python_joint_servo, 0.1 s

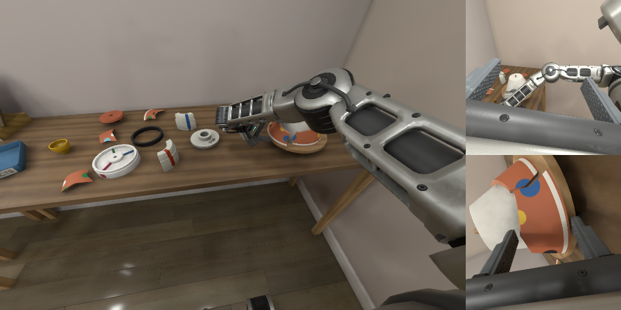R joints 92 2 -133 51 -111 100 -139, 586 -253 80, 15 -89 -43, -7 43 -90, 73. L joints 71 39 0 116 -65 78 -9, 319 135 519, 18 -98 -7, -96 -16 -24, 110. Torso joints 416. Base. Head -10 44. Camera 121 -14 433, 71 -13 -69, -17 -98 0
right.servo_j([1.607, 0.031, -2.318, 0.889, -1.930, 1.741, -2.433])
right.gripper.move(0.073)
left.servo_j([1.243, 0.675, -0.002, 2.030, -1.132, 1.369, -0.149])
left.gripper.move(0.110)
torso.move(0.416)
base.move(0.000, 0.000, 0.000)
head.move(-0.175, 0.768)

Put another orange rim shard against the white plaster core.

right.servo_j([1.612, 0.019, -2.313, 0.887, -1.925, 1.753, -2.433])
head.move(-0.175, 0.767)
